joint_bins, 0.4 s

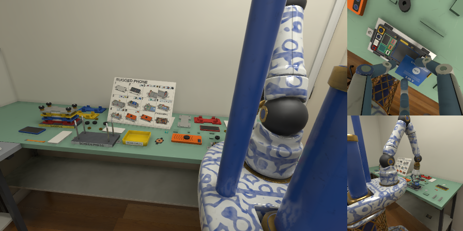R joints 2 25 -8 139 35 21 46, 356 -9 72, 0 15 -99, 2 -99 -15, 48, tips 0 -30 145, 30 15 146, -30 15 146. Torso joints 589. Base. Camera -400 273 504, 92 6 -40, 9 -100 5

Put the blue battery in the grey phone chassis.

124 141 143 127 143 114 131 60 128 128 128 128 128 128 128 128 128 128 128 128 128
